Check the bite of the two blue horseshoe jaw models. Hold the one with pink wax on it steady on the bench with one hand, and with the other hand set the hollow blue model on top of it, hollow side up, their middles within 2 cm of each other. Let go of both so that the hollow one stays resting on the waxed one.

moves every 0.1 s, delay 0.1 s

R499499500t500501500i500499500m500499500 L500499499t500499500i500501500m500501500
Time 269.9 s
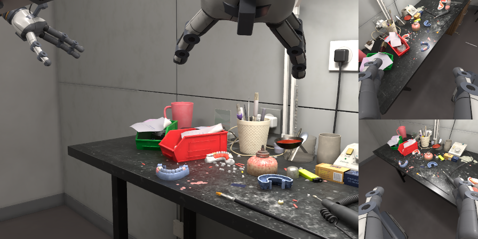C509 R519499364507557582599506487126t500425646i512574647m488574647e492472313 L425496487575566494476518404126t500575645i512426647m488426647e373463468

R502499506500501500500t500509500i500491500m500491500 L504500497500498499500t500491500i500509500m500509500
R506499516499502499500t500512500i500488500m500488500 L511501493500495498500t500488500i500512500m500512500
R511500529498503499500t500511500i500489500m500489500 L521502487501491496500t500489500i500511500m500511500
R515500542497505499500t500508499i500490499m500490499 L530504482501488494500t500491500i500505500m500505500
R518501549496506498500t500507500i500489500m500489500 L536506478501485493500t500500501
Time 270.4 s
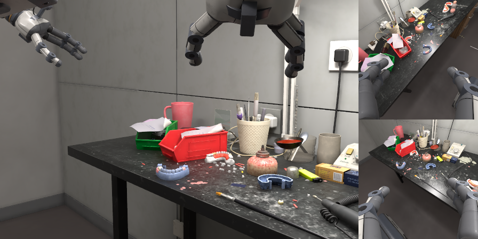C509 R523499375511559580598505483105t500438646i512560647m488560647e494471322 L433497483578562503488519403106t500562646i512438647m488438647e378467458

R519502552496506498500t500506500i500490500m500490500 L538507478501484492500t500503500i500503500m500503500
R519503551496506498500t500506500i500495500m500495500 L539507480501484492500t500501500i500504500m500504500
R519503551497506498500t500507500i500497500m500497500 L540506483501484492500t500497499
R519504551497507498500t500499500i500498500m500498500 L542506486501485492500t500495499
R519505551497507498500t500502501i500494500m500494500 L544507489502485492500t500496500i500502500m500502500
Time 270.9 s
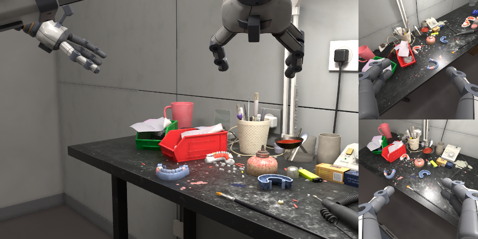C509 R535502404522564573596500471088t500445646i512551647m488551647e499469347 L456502474582551528520520404101t500560646i512442647m488442647e391476438

R519507551496506497500t500502500i500499500m500499500 L546509491502484493500t500493501i500506501m500506501
R518509550496506497500t500505500i500497500m500497500 L546512489501484493500t500499500i500501500m500501500
R518511550497506498500t500503499i500502500m500502500 L544515486501484492500t500495500i500504500m500504500
R518513549497506498500 L539519484501484492500t500503499i500497499m500497499
R518517547496506498500 L533523482501484493500
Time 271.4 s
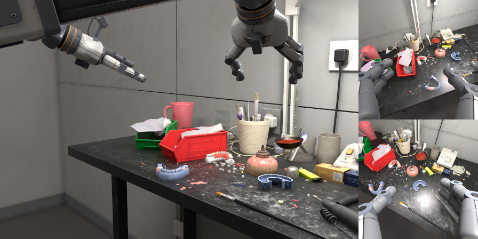C509 R545508429531568566592495462083t500449646i512549647m488549647e505471373 L478510468576540551548517414094t500557646i512445647m488445647e410487423

R518521546496506498500 L526527481501484493500
R515524539497506498500 L517528484501485493500
R512526530498505498500 L510526489501487493500
R507523519498504498500 L504521494501490495500
R504519511498503499500 L502516498501493496500
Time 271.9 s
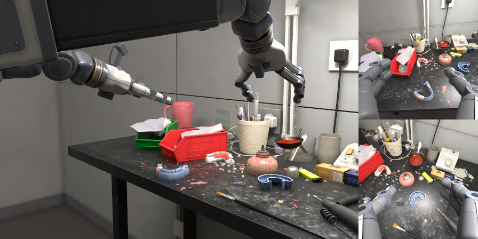C509 R552519445538570560589490455083t500449645i512550647m488550647e509480393 L485522462568533566566513426099t500559645i512443646m488443646e421501410

R502512504 L500510500501495497500
hold
hold
hold
hold
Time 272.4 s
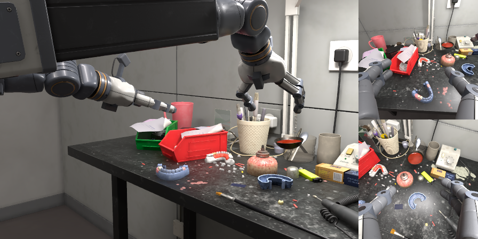C509 R552523446539571559588490454083t500449645i512550647m488550647e509483395 L485525462566530569569512429099t500559645i512443646m488443646e423505408

hold
hold
R498498499 L498497500
R498497499
L498497499
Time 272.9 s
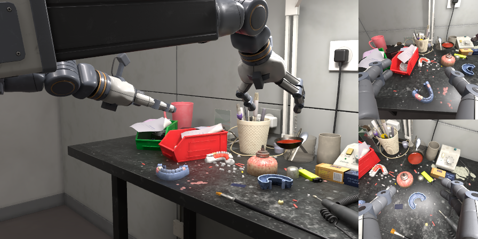C509 R552523446539571559588490454083t500449645i512550647m488550647e509483395 L485525462566530569569512429099t500559645i512443646m488443646e422504408

hold
hold
hold
R499500499 L499501500
R499505499e499507500 L499506500e500506501
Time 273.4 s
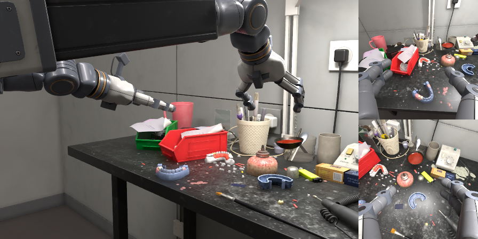C509 R552523446539571559588490454083t500449645i512550647m488550647e509483395 L485525462566530569569512429099t500559645i512443646m488443646e422504408

R499513500e499515500 L499513499e500513500
R499521500e499522500 L500520499e500520500
R499522500e499523500 L500522499e500522500
R500518499e499520500 L499518500e500519500
R499518499e500521500 L499519499e500520500
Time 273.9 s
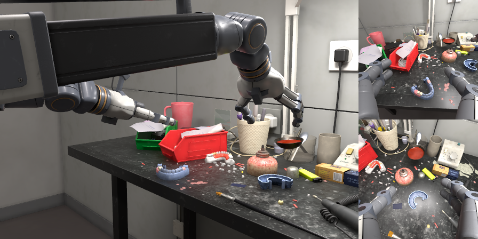C509 R552532446539571559588490454083t500449645i512550647m488550647e509492395 L485534462566530569569512429099t500559645i512443646m488443646e422513408

R499519499e499521500 L499520500e500521500
R499518499e499521500 L499519499e500520500
R500519500e500521500 L499519500e500520500
R500519500e500521500 L499519499e500520500
R499520500e499522500 L500520499e500520500
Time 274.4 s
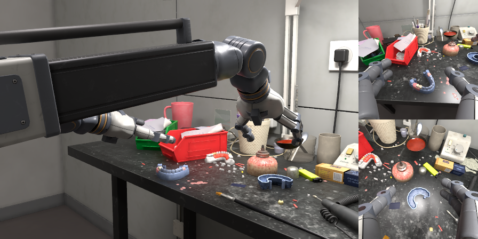C509 R552543446539571559588490454083t500449645i512550647m488550647e509503395 L485545462566531569569512429099t500559645i512443646m488443646e422524408

R499517499e499520499 L499518499e500519500
R499518499e499520500 L499518500e500519501
R499516499e499519500 L499516500e500518501
R499511499e499514500 L499511500e500513500
L499504499
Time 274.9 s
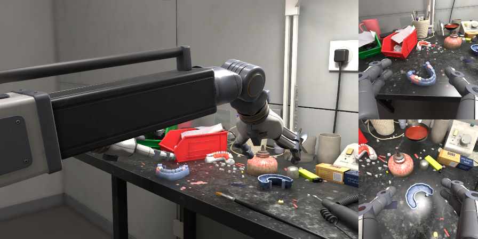C509 R552552446539571558588490454083t500449645i512550647m488550647e509512395 L485554462566531569569512429099t500559645i512443646m488443646e422533408

hold
hold
hold
hold
R501505501 L504505502
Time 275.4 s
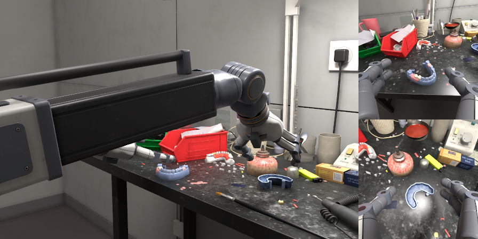C509 R552552446539571559588490454083t500449645i512550647m488550647e509512394 L485554462566530569569512429099t500559645i512443646m488443646e422534408

R503512502500501499500 L509512505499500500500
R504519503 L514518508
R504521504 L514520510
R503519504501500500500 L512519510
R502516503 L510516508
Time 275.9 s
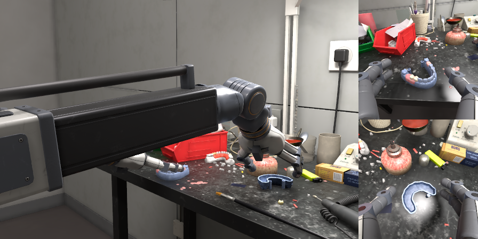C509 R554561448540571558588489453083t500449645i512550647m488550647e510520396 L491563466566531568569511428099t500559645i512443646m488443646e429540412

R501511501 L507511506
R501509501 L504508504
L501504502
L500500500
hold
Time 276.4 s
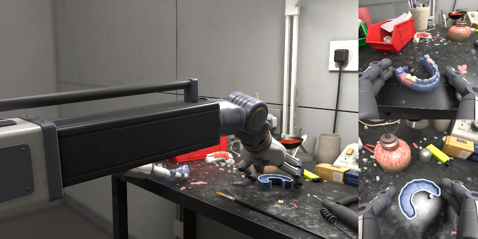C509 R555565448540570559588489453083t500449645i512550647m488550647e511524397 L493567468566531568569511428099t500559645i512443646m488443646e431544415

hold
hold
Lt500492501i500498500m500509501
hold
hold
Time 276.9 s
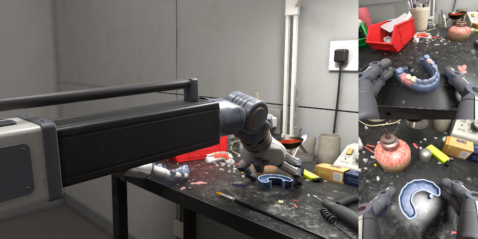C509 R555565448540570559588489453083t500449645i512550647m488550647e511524397 L493567468566531568569512428092t500554646i512441646m488448647e431544414

Lt500495500m500508500
Lt500496500
hold
Lt500497499m500504499
Lm500505499
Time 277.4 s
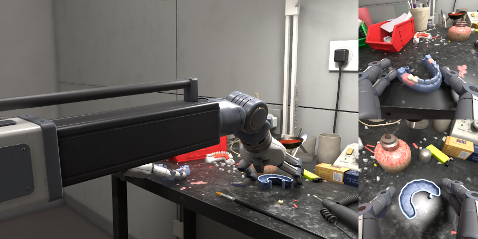C509 R555565448540570559588489453083t500449645i512550647m488550647e511524397 L493567468566531568569511428084t500549646i512441646m488454647e431543414

Lt500497499m500507499
Lt500495500m500508500
Lt500493500
Lt500491500
Lt500490500m500507500
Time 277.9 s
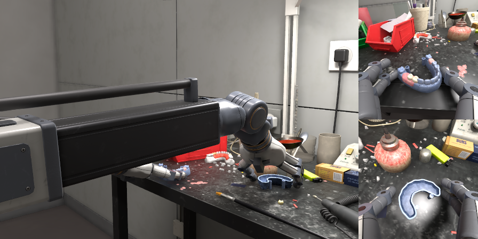C509 R555565448540570559588489453083t500449645i512550647m488550647e511524397 L493567468566531568569512428082t500548645i512441646m488456647e431544414

Rt500508500i500492500m500492500
Rt500512500i500489500m500489500
Rt500501500i500499500m500499500
Rt500503500i500499500m500498500
Rt500494500i500500499
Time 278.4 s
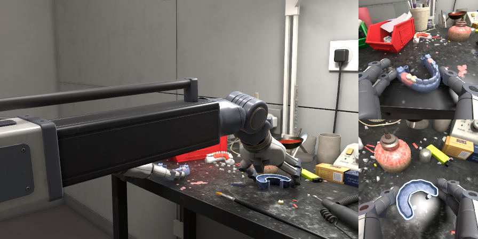C509 R555565448540570559588489453072t500455646i512544647m488544647e511524397 L493567468566531568569512428081t500546646i512441646m488454647e431544414

Rt500501500i500494499m500495499
Rt500503500i500497500m500497500
Ri500496500m500495500
Rt500505500
Rt500502500m500497500
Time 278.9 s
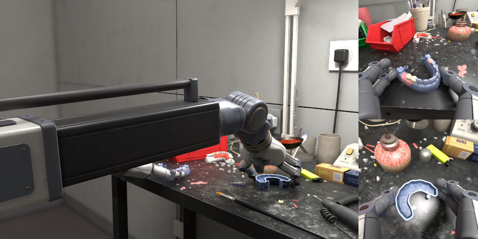C509 R555565448540570559588489453066t500457646i512539646m488541647e511524397 L493567468566531568569512428081t500546646i512441646m488454647e431544414

Rt500506500i500495500m500494500
Rt500510499i500492500m500491499
R498496498500498500500t500511499m500490499
R497492497500496500500t500512498i500493499m500488498
R495490494500491500500i500495499m500486498
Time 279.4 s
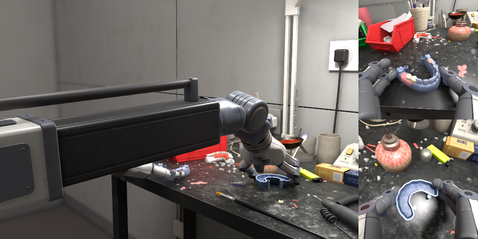C509 R554564448539570560589489455060t500459645i512532646m488541647e511523396 L493567468566531568569512428081t500546646i512441646m488454647e431544414

R493491491500486500500t500509499i500498500m500489499
R492493489500483500500t500506500i500502501m500491500
R491495489500482500500t500504500i500504501m500492500
R490496489500482500500t500503500i500505500m500492499
R490497489500481500500t500502500i500504500m500493499
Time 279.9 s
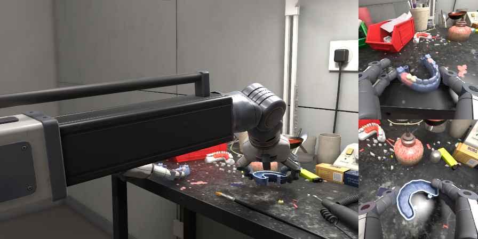C509 R550562443521570568598489481061t500460646i512533646m488542647e517521388 L493567468566531568569512428081t500546646i512441646m488454647e431544414

R491499489500481500500t500502500i500502500
R491501489500481500500t500505500i500498500m500491499
R491502490500483500500t500509499i500495499m500488499
R492503491500484500500t500512498i500493499m500486498
R493505493500487501500
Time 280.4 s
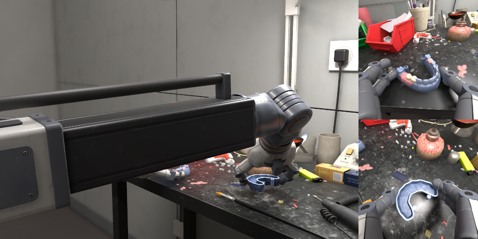C509 R545563439499570571599489512060t500459646i512531646m488541647e524521382 L493567468566531568569512428081t500546646i512441646m488454647e431544414

R495507495500491501500t500509499i500499500m500489499
R497505497t500506500i500503501m500491500
Rt500504500i500505501m500492500
R499499499t500503500i500505501m500493500
Rt500502500
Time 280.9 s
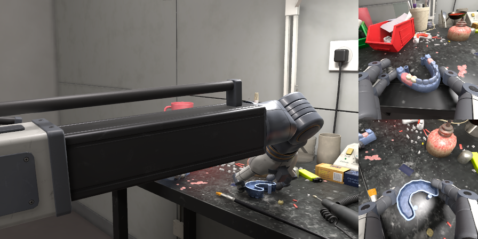C509 R544565437493570571597489520061t500460646i512533646m488542647e527524381 L493567468566531568569512428081t500546646i512441646m488454647e431544414

hold
Ri500501500m500494500
Rt500501500i500499500m500498500
Rt500499500i500500499m500501500
Rt500498500i500502500m500503500
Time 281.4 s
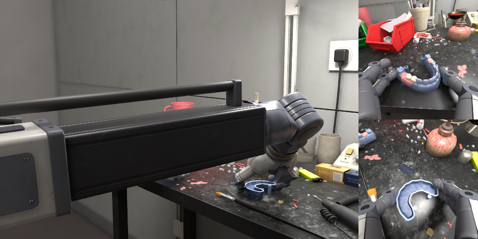C509 R544565437493570571597489520063t500458646i512534646m488543647e527524381 L493567468566531568569512428081t500546646i512441646m488454647e431544414

Rt500497500i500504500m500504500
Rt500496500i500505500m500505500
Rt500491500i500516500m500509500
Ri500514500m500506500
Rm500503500
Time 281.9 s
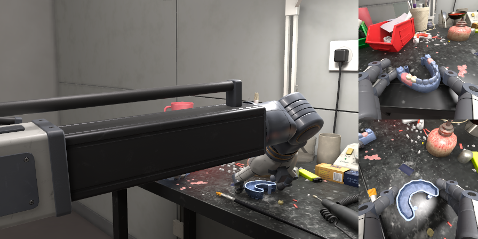C509 R544565437493570571597490520083t500450646i512548647m488551647e527524381 L493567468566531568569512428081t500546646i512441646m488454647e431544414

hold
hold
R499496500500504500500
R498494500499509500500
R497493499499514500500
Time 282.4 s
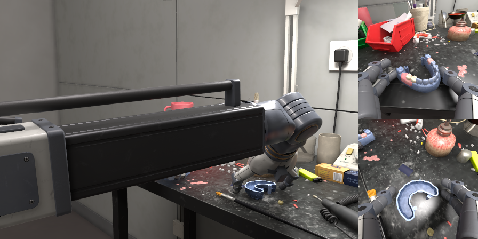C509 R544565437497571571598490515085t500448646i512551646m488551647e524523381 L493567468566531568569512428081t500546646i512441646m488454647e431544414

R498495499500517500500
R498496499500519500500
R497496500499520501500
R497496500499520501500
R498496500499519500500
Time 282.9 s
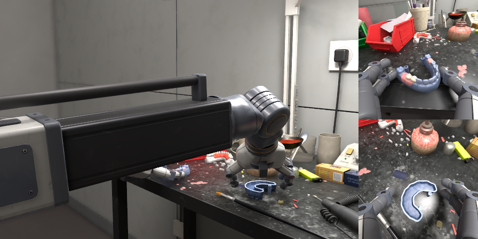C509 R543563437520572566597491479085t500448646i512551646m488551647e512521382 L493567468566531568569512428081t500546646i512441646m488454647e431544414

R498496500499519500500
R498496500499520501500
R497496500500520501500
R498496500500520500500
R498496500499519500500
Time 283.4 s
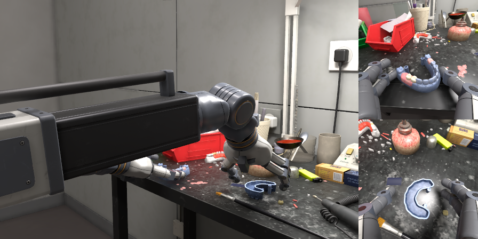C509 R543562437539573556587492451085t500448646i512551646m488551647e500520387 L493567468566531568569512428081t500546646i512441646m488454647e431544414

R498496501499519501500
R497496501499519501500
R497496500499520501500
R498496500499520500500
R498496500500520500500
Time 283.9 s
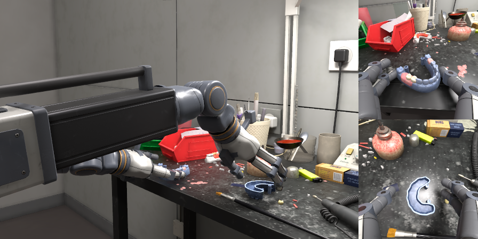C509 R543561437554574539565492425085t500448646i512551646m488551647e492518396 L493567468566531568569512428081t500546646i512441646m488454647e431544414

R498496500500520501500
R498496500499520501500
R499497501499519501500
R499497500499519500500
R498496500500520500500
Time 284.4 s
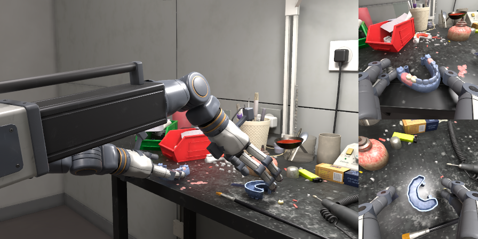C509 R543560436564575515533491406085t500448646i512551646m488551647e488517407 L493567468566531568569512428081t500546646i512441646m488454647e431544414

R498496500499520501500
R498497499499520501500
R499498499499519501500
R499499499499516500500
R499499500500511500500
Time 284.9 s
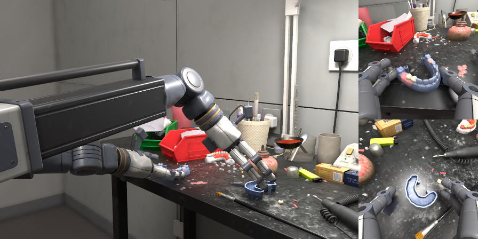C509 R542559436565576495504490401085t500448646i512551646m488551647e488516419 L493567468566531568569511428081t500546646i512441646m488454647e431544414

R499499500500506500500
R499499499
hold
hold
hold
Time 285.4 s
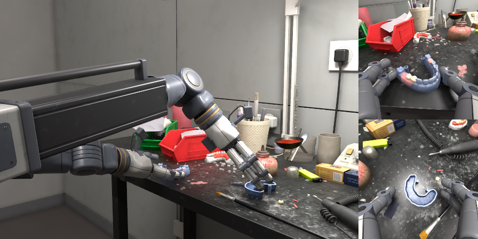C509 R542560436564576492499490401085t500448646i512551646m488551647e488516421 L493567468566531568569511428081t500546646i512441646m488454647e431544414

R501502498500501500500
R502507496500501501500
R502510496
R501510498
R500507499
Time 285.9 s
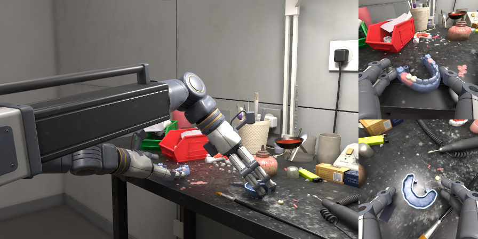C509 R543563435563577491498490401085t500448646i512551646m488551647e489519421 L493567468566531568569511428081t500546646i512441646m488454647e431544414

R500505499
hold
hold
hold
Rt500506500i500495500m500497500
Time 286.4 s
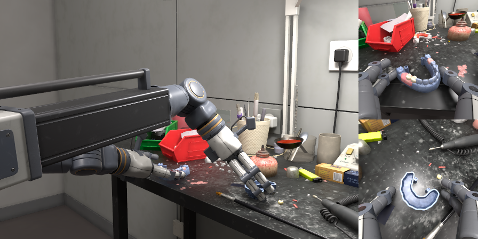C509 R543565435563577491498490401085t500448646i512551646m488551647e489520420 L493567468566531568569511428081t500546646i512441646m488454647e431544414

Rt500512500i500488500m500489500
hold
Ri500495500m500490499
Ri500497500m500496499
Rt500495500m500499500
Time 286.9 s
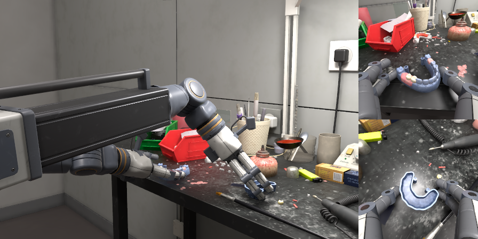C509 R543565435563577491498490401066t500458646i512540646m488542647e489520421 L493567468566531568569511428081t500546646i512441646m488454647e431544414

Rt500500499i500495500m500496500
Rt500505499i500492499m500493499
R498497500t500511499i500490499m500489499
R495490502t500511499i500490499m500488499 L500499500
R492482505i500492499m500487499
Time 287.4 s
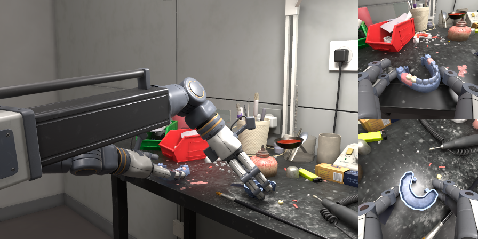C509 R543564435563577491498490401060t500459645i512531646m488540646e489519421 L493567468566531568569511428081t500546646i512441646m488454647e431544415

R489481506501493500500t500507499i500497500m500489499
R489485505501486500500t500504500i500501501m500491500 L499499499
R488490504500481499500t500503500i500503501m500492500
R488492505500480499500t500502500i500504501m500493500
R488493506500480500500t500501500
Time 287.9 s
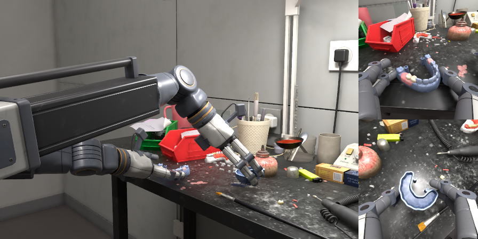C509 R537558438564576506521490403060t500458646i512530646m488540647e483514415 L493567468566531568569511428081t500546646i512441646m488454647e431544415

R489493506500481500500i500503500m500494499
R488494506500481500500
R488495506500480500500t500502500m500496500
R488496506500480500500t500503500m500496500
R488496506501480500500t500506500i500499500m500494500
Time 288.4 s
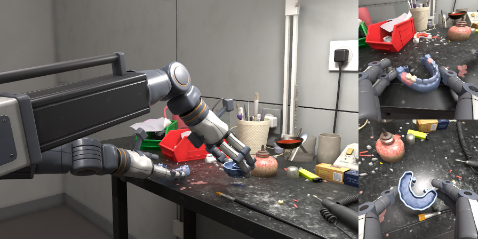C509 R531556443557577529556490417062t500456646i512532646m488539647e481513407 L493567468566531568569511428081t500546646i512441646m488454647e431544415

R488496506501480500500t500507499i500497499m500492499
R488496506500481500500t500507499
R488496506500481500500t500506499i500498500
R488496506500480500500t500504500i500500501m500493499
R489497506500480500500t500502500i500502501m500494499
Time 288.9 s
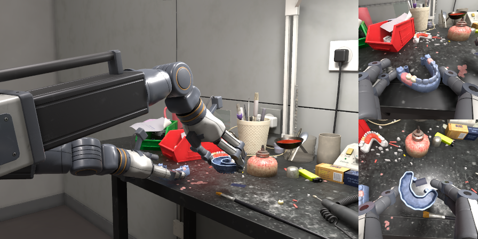C509 R525555446545577546578490438060t500458645i512530646m488540647e481512400 L493567468566531568569511428081t500546646i512441646m488454647e431544415

R489498507500480500500 Lt500502500m500506500
R488498507500481500500t500502500i500502500m500495500 Lm500507499
R488498507500481500500t500502500m500496500 Lt500502499m500508500
R488498507500480500500 Lt500499499m500508500
R489498507500480500500t500503500 Lt500497499m500508500
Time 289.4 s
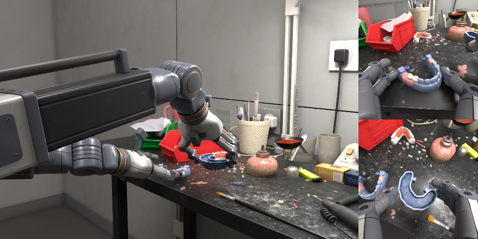C509 R519554451528577558594490468062t500457645i512532646m488539647e485511397 L493567468566531568569511428084t500550645i512441646m488457647e431544415

R489498507500480500500t500505500i500499500m500494500 Lt500494500
R488499507500480500500t500506500i500498500
R488499507500480500500
R489499507500481500500t500504500i500499500m500493499
R489499507500481500500t500503500m500494499 Lt500497501m500501500
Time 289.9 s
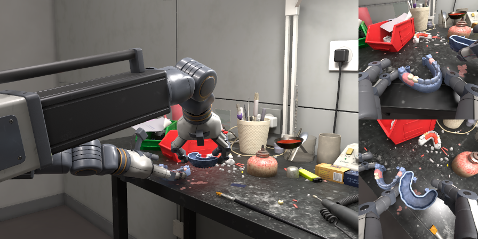C509 R513554455506577564599490502061t500458646i512531646m488540647e492511398 L493567468566531568569511428083t500549645i512441646m488457647e431544415

R489499508500480500500t500502500i500501500 Lt500494501
R488499508500480500500t500502500i500502500 Lt500493501
R488500508500480500500t500502500m500495500 Lt500491500m500503499
R488500508500481500500t500502500m500496500 Lt500491500m500505499
R489500508500481501500t500504500i500499500m500494500 Lm500508500
